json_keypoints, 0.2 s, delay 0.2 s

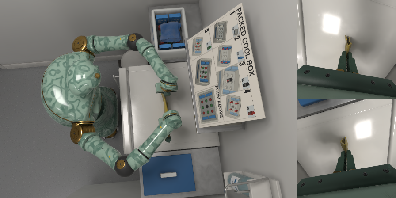R 582 -212 131, 1 0 -100, -100 -3 -1, 4. L 575 -28 131, -1 1 -100, 100 4 -1, 4. Base. Camera 470 -306 1277, 1 21 -98, 100 -5 0
{"right": {"points": [580.9, -212.1, 251.0, 593.7, -212.1, 131.1, 569.4, -212.8, 130.9]}, "left": {"points": [576.9, -29.3, 251.4, 587.4, -27.8, 131.2, 563.1, -28.7, 131.6]}, "base": [0.0, 0.0, 0.000]}

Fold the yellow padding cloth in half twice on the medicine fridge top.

{"right": {"points": [585.6, -205.0, 256.1, 596.2, -204.9, 136.2, 576.2, -205.7, 136.1]}, "left": {"points": [580.9, -22.4, 256.5, 589.2, -20.8, 136.4, 569.2, -21.5, 136.7]}}
